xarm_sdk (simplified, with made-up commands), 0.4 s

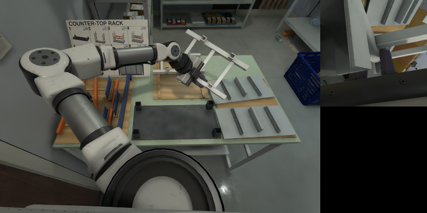R 709 -170 959, 2 -70 -72, 62 -55 55, 20. Base. Head 2 56. Camera 242 2 1454, 56 2 -83, 3 -100 0
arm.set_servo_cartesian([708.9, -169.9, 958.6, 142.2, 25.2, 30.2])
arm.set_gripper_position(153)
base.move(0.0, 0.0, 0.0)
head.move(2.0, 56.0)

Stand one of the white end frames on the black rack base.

arm.set_servo_cartesian([704.2, -179.5, 972.6, 136.6, 12.5, 15.9])
arm.set_gripper_position(0)
base.move(0.1, -0.2, 0.0)
